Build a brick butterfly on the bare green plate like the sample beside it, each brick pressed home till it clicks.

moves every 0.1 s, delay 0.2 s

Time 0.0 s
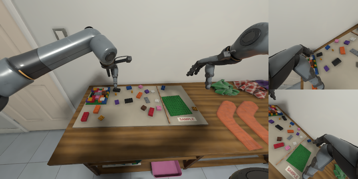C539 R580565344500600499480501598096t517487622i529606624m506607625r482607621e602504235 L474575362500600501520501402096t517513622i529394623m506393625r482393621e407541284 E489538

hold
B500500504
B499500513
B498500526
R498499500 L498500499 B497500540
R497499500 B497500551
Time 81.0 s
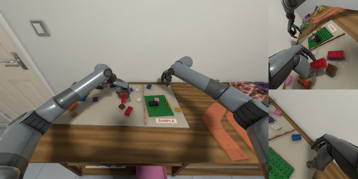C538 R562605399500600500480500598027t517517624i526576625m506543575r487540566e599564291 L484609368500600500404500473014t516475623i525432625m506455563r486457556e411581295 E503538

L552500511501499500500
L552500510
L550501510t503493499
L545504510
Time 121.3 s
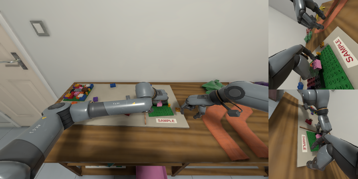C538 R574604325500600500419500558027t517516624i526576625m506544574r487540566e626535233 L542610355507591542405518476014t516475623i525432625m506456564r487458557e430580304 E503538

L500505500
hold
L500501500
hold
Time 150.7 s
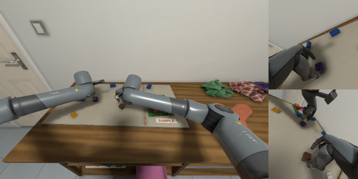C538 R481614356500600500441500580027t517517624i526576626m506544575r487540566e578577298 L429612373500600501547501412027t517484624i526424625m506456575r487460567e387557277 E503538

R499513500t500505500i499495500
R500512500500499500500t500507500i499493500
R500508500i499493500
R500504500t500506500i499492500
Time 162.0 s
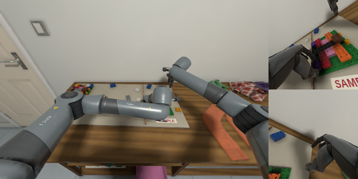C538 R571604397500600500528500596039t517509623i527584624m506544575r487540566e600568290 L526615345500600500529500404015t517475624i525433625m506455563r486457556e443570309 E503538

L504504501502499500500
L504504501
L502504500
hold
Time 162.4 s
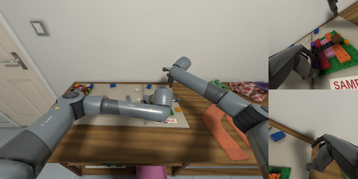C538 R571604397500600500528500596039t517509623i527584624m506544575r487540566e600568290 L528616345500600502530502405015t517475624i525433625m506455563r486457556e444570309 E503538

L500502500501500499500
L500502500
L500502500500500500500
L500502500
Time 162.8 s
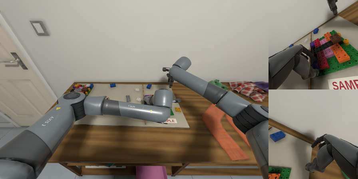C538 R571604397500600500528500596039t517509623i527584624m506544575r487540566e600568290 L528617345500600503530502405015t517475624i525433625m506455563r486457556e444571308 E503538

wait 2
L500503500t502483496i499517495m500500501r500501501
L500504500t503473492i498527490m500500502r500501502
L500506500t504468488i497531486m500500501r500500501
L500508499
L500510499m500500499r500499499
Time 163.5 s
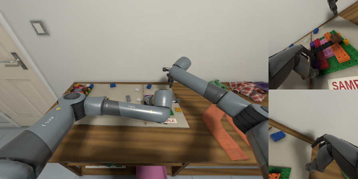C538 R571604397500600500528500596039t517508623i527584624m506544575r487540566e600568290 L528617346500600503530502405014t516475623i525434625m506455564r487458557e444571309 E503538

L500510499t506469489
L500511499
Lt505477493i498524491
L499508500t501492498i499509498
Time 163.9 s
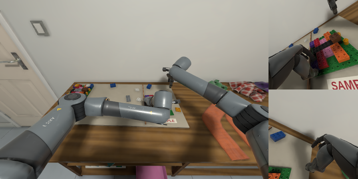C538 R571604397500600500528500596039t517509623i527584624m506544575r487540566e600568290 L528618346501600503530503405013t515473623i525433625m506455564r486457557e445572309 E503538

L499504500t500501500i500499500
L499502500t500501500
L499499500t500502500i500499500
L500497500t500502500i500499500
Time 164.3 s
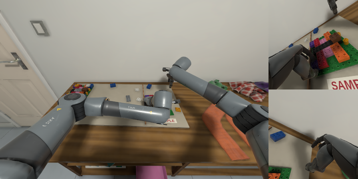C538 R571604397500600500528500596039t517508623i527584624m506544575r487540566e600568290 L528618345500600503530502405015t515475623i525432625m506455564r486457557e444572308 E503538

L500497500t500504500i500496500m500500502r500501502
Lt501504500m500501505r500501505
Lt501502501m500500506r500501505
Lm500500506r500501505
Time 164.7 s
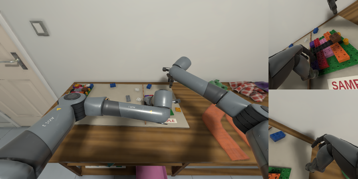C538 R571604397500600500528500596039t517509623i527584624m506544575r487540566e600568290 L528618345500600502530502405020t515478623i526429625m506455565r486457558e444571308 E503538

Li500501500m500500506r500501505
L500499500t501500500i500501500r500501504
R497500501500501501500 L500493500r500501503e499494501
R493501503500502501500 L498486501m500500501e499490502
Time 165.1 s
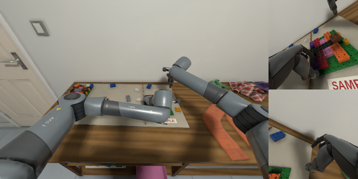C538 R571604397500600500528500596039t517509623i527584624m506544575r487540566e600568290 L528618345500600502530502405021t516479624i526428625m506456573r487459564e444571308 E503538

R490501504501503501500 L491483509500499499500m500500501
R489501505501503502500 L481484519500499498500t500502500i500498500
R486501507501504503500 L472488529501498497500t500504500i500496500
R483501508502505504500 L466494535501497496500
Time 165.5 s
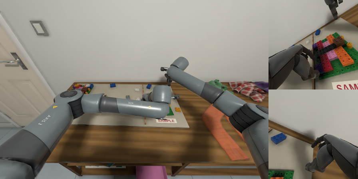C538 R568605398498600501532500595039t517508623i527584624m506544575r487540566e597569291 L525612348501600502531502405021t517480624i526428625m506456575r487460566e442568309 E503538

R479502509502506504500 L463497538501497496500
R477503510502507505500 L462499539501497496500e473496494
R475503511502507505500 L462499540501497496500e474494493
R474503512503508505500 L462499539501497496500
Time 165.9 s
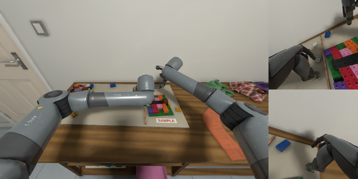C538 R560606402492600503539500592039t517508623i527584624m506544575r487540566e592570294 L511609363506600504534501406027t517483624i526424625m506456575r487460566e431567307 E503538

R467505515504510507500 L462499539502497496500
R461507517505511508500e467501512 L461499539502497495500
R463508516505510507500 L461499540502496495500
R470509513504509505500 L462499539502496496500
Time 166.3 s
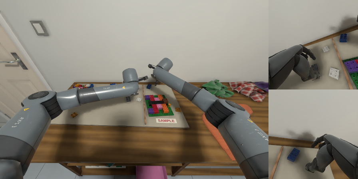C538 R546608408483598510551500586039t517508623i527584624m506544575r487540566e581571299 L494609381512599506538501408027t517483624i526424625m506456575r487460566e422566304 E503538

R481511508503506503500 L463498539502497496500
R491511504502503502500 L462498539502497496500e498496500
R498508501 L463499538502497496500
R500504500 L464499538503497496500
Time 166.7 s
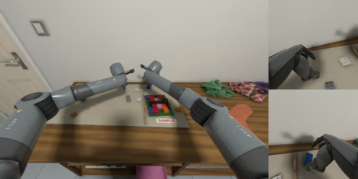C538 R535612413478596517561500580039t517508623i527584624m506544575r487540566e569572302 L477608398519598508543499410027t517483624i526424625m506456575r487460566e418566303 E503538

R500502500 L467501535503497496500
R500501500 L471504530502497497500
R500501500 L480508522
L490509512501499499500
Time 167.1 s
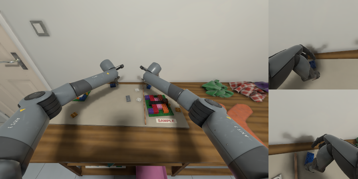C538 R535614414478596517561500579039t517508623i527584624m506544575r487540566e568573302 L462608414524596512547499412027t517483624i526424625m506456575r487460566e420566304 E503538

R500500499 L496508505
L499505501
L501503500
hold
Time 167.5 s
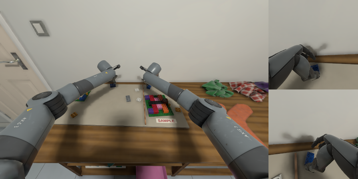C538 R535614414478596517561500579039t517508623i527584624m506544575r487540566e568573302 L457612419525596513548499412027t517483624i526424625m506456575r487460566e424567305 E503538

hold
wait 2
L500499499
hold
hold
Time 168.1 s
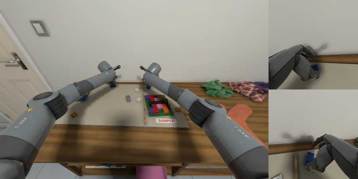C538 R535614414478596517561500579039t517508623i527584624m506544575r487540566e568573302 L458613419525596513548499412027t517483624i526424625m506456575r487460566e425568305 E503538

hold
R500504500
R500508500
R500512499
R501513499t500504500i500496500
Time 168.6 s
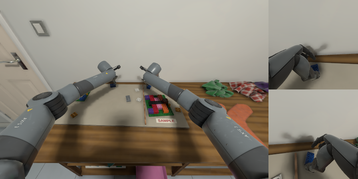C538 R535614414478596517561500579039t517508623i527584624m506544575r487540566e568573302 L458612419525596513548499412027t517483624i526424625m506456575r487460566e424567305 E503538

R501511500t500506500i499494500
R500508500
Ri500495500
R500502499t500502500i500496500
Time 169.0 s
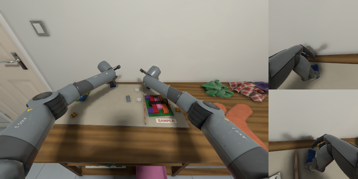C538 R535620414478596517561500579034t517511623i527581624m506544575r487540566e567575301 L457612419525596513548499412027t517483624i526424625m506456575r487460566e424567305 E503538

Rt500502500i500496500
Rt500503500i500501500
Rt500499500i500500501
R500500500t500504500i500496500m500500499r500500499
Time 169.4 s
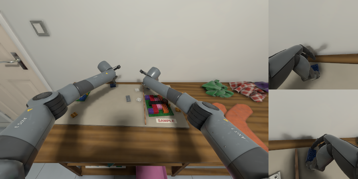C538 R535621413478596517561500579029t517515624i526577625m506544575r487540566e567576301 L458612419525596513548499412027t517483624i526424625m506456575r487460566e424567305 E503538

Rt500507499i499492499m500500497r500500497
Rt500508499i499492498
Rt500509499i499492499m500500497r500500497
Rt501508499m500500497r500500497
Rm500500497r500500497
Rm500500497r500500497
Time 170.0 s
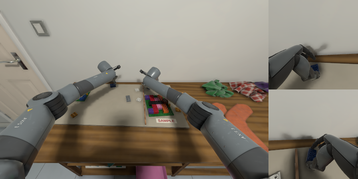C538 R535621413478596517561500579027t516516623i526575625m506544571r487540563e567576301 L458612419525596513548499412027t517483624i526424625m506456575r487460566e424567305 E503538

hold
R500498500m500500497r500501497
R500493500
R501485499
R504476495500498500500m500501497r500501499
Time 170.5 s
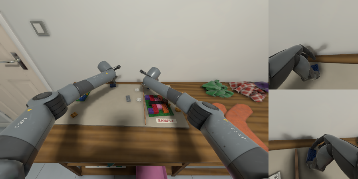C538 R535621413478596517561500579027t516516623i526575625m506544567r487540559e567576301 L458612419525596513548499412027t517483624i526424625m506456575r487460566e424567305 E503538

R508470490500495500500
R516472480500491500500e542495490
R523479470499486500500r500501499
R528489464499483500500
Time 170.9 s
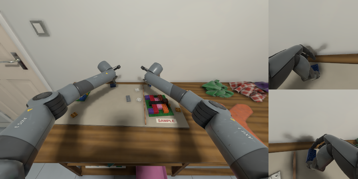C538 R537612411478596517558500581027t516516623i526575625m506545564r487542557e573574301 L458612419525596513548499412027t517483624i526424625m506456575r487460566e425567305 E503538

R530496461499482501500
R530501461499482501500
R529505462499482500500
R525513467498484500500e534498469
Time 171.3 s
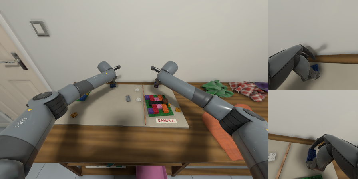C538 R547606397474596511538500592027t516516623i526575625m506545563r486543556e596575290 L457613419525596513548499412027t517483624i526424625m506456575r487460566e424568305 E503538

R520519474498487500500
R512521485499492501500 L500500500
R504519495
R500513499
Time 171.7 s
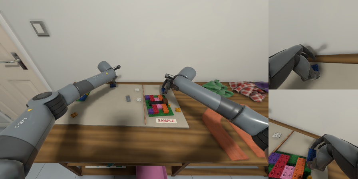C538 R558610382473596503516501599027t516516623i526575625m506545563r486543556e611575277 L457612419525596513548499412027t517483624i526424625m506456575r487460566e424567305 E503538

R499506500
R500502500
R500501500t502508500
hold
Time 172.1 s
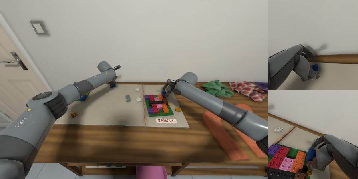C538 R559616381472596502513501599027t516516623i526575625m506545563r486543556e612577275 L458612419525596513548499412027t517483624i526424625m506456575r487460566e424567305 E503538

hold
R500500500
hold
hold
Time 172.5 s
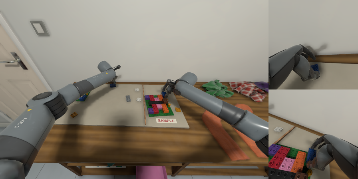C538 R559616381472596502513502599027t517516624i526575625m506545563r486543556e612578275 L458612419525596513548499412027t517483624i526424625m506456575r487460566e424567305 E503538

R498501499
R496503499
R497504499
R499503500
R500502500
R500502500
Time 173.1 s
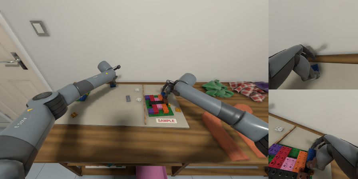C538 R558618381472596502513502599027t517516624i526575625m506545563r486543556e612578275 L458612419525596513548499412027t517483624i526424625m506456575r487460566e424567305 E503538

R500502500
R500502500
hold
R500502500
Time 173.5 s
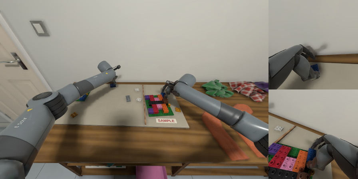C538 R558618381472596502513501599027t517516624i526575625m506545563r486543556e612579275 L458612419525596513548499412027t517483624i526424625m506456575r487460566e424567305 E503538

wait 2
R500503500t502516497i498484497m500500501r500500501
R500504500t503526494i498474493m500500502
R500506500t504532491i498470490m500500501
R500506499t504533491i497468489
R500508499m500500499r500500499
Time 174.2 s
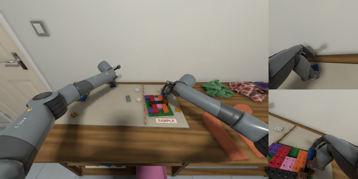C538 R558619381472596502513501599026t516517624i526575625m506545564r486543557e612579275 L458612419525596513548499412027t517483624i526424625m506456575r487460566e424567305 E503538

R501511499t505532491
R501514499
R501515499
R501514499
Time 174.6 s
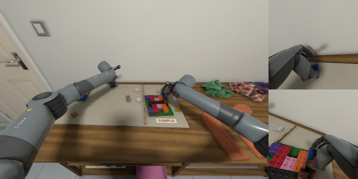C538 R558619381472596503513500599025t516518624i526574625m506545564r486543557e612579275 L458612419525596513548499412027t517483624i526424625m506456575r487460566e425568306 E503538

Rt504525494i498475493
R500510499t501508499i499491499
R500506500t500499500i500501500
R500502500499499499500t500499500i500501500
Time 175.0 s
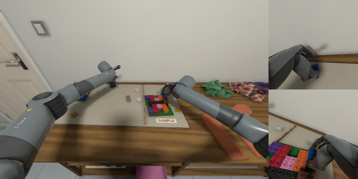C538 R558620381472596504513500599025t516518623i526574625m506545564r486543556e612580275 L458612419525596513548500412027t517483624i526424625m506456575r487460566e425568306 E503538

R500499500t500498500i500502500
R500496500t500498500i500502500
R500496500t500495500i500504500m500500502r500499502
Rm500499505r500499505
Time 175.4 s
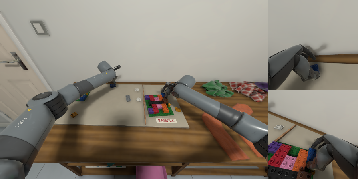C538 R558620381472596502512501599029t516515623i526577625m506545564r486543556e611579275 L458612419525596513548499412027t517483624i526424625m506456575r487460566e424567305 E503538

Rt501498500i500502500m500499507r500499505
Rm500499507r500499505
Rm500500506r500499505
Rt500501500r500499505
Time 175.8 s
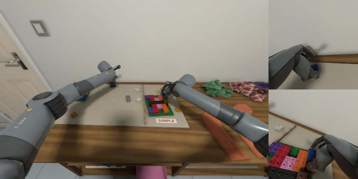C538 R558619381473596502512501599034t516511623i527580625m506544568r487541560e611579275 L458612419525596513548499412027t517483624i526424625m506456575r487460566e424567305 E503538

L500504500
L500508500
Rm500500501 L500512500
L500513500t500496500i499504500
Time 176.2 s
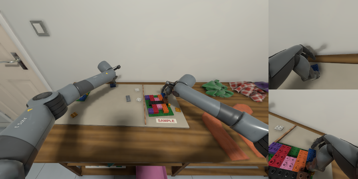C538 R558619381473596502512501599033t517512623i527580625m506544574r487540566e611579275 L458613419525596513548499412027t517483624i526424625m506456575r487460566e425568305 E503538

L500512500501499500500t500493500i499506500
L500509500
L500504500500500500500t500495500i499506500
L500501500t500496500i499506500
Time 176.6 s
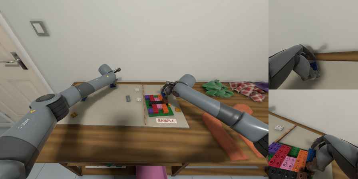C538 R558619381473596502512501599033t517512623i527580625m506544575r487540566e611579275 L458618419525596513548499412024t517482624i526426625m506456575r487460566e425570305 E503538

Lt500496500i499506500
Lt501498499i500504499
Lt501494499i499507498m500500498r500500499
Lt501490497i499511496m500500497r500500497
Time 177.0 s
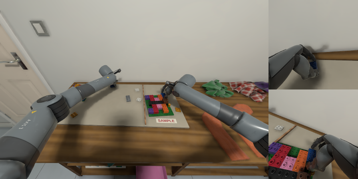C538 R558619381473596502512501599033t517512623i527580625m506544575r487540566e611579275 L458619419525596514549500413016t516476624i525432626m506456575r487460566e426571305 E503538

R500499500 Lt501489498
R500495500 Lt501488497i499511497m500500497r500500497
R500489500 Lt502488498m500500497r500500497
R500482500 Lm500500497
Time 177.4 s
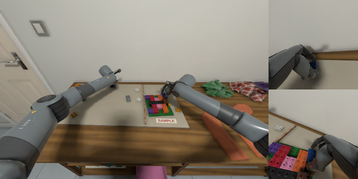C538 R558619381473596502512501599033t517512623i527580625m506544575r487540566e611579275 L458619419525596514549500413015t516476623i525434625m506456572r487460564e426571305 E503538

R500478499 Lm500500497r500500497
R500481499
R500487500 Lt503489498m500500497r500500497
R500493500
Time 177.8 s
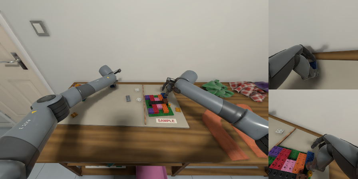C538 R558613381473596503513501599033t517512623i527580625m506544575r487540566e612576275 L458619419525596514549500413014t515475623i525433625m506456569r487460561e426571305 E503538

Lm500500497r500499498
hold
hold
Rt500499500i500501500 Lm500499498r500499499
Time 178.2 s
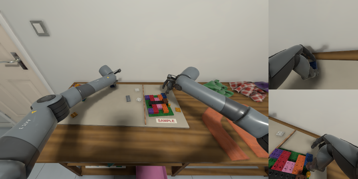C538 R558609381473596502513501599033t517512623i527580625m506544575r487540566e612575276 L458619419525596514549500413014t516475624i525433625m506456566r487459558e426571305 E503538

Rt500494501i501507501
Rt500485501i502516501
Rt501480500i502518500
Rt501481498i502517498
Rt500488497
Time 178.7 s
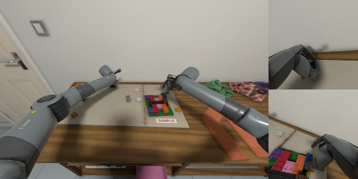C538 R558609381473596502513501599039t517509624i527584626m506544575r487540566e612575276 L458619419525596514549500413015t516475624i525433625m506455563r487458557e426571305 E503538

Ri501505498
hold
Rt500499500
Ri500501500
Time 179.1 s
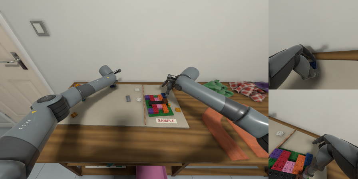C538 R558609381473596502513501599069t517488622i529604624m506544575r487540566e612575276 L458619419525596514549500413015t516475624i525433625m506455563r487458557e426571305 E503538

hold
hold
R504497497500501499500t500504501i499490501e504493498 L500493500
R509494493500502498500t500510502i499488502e507492494 L501485499e496490501
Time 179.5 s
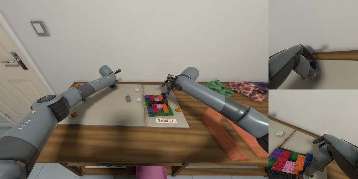C538 R558609381473596502512501599071t517487622i529606624m506544575r487540566e612575276 L458619419525596514549500413015t516475624i525433625m506455563r487458557e426571305 E503538

R517492486500503497500t500511502i499489501 L504475496500502500500
R523493480499503496500t500512501i499489495 L510470492500505500500
R530492475499505494500t500511496i499490492 L520472485500510500500
R533492472499505493500t500510492i499489487 L529479479500514500500
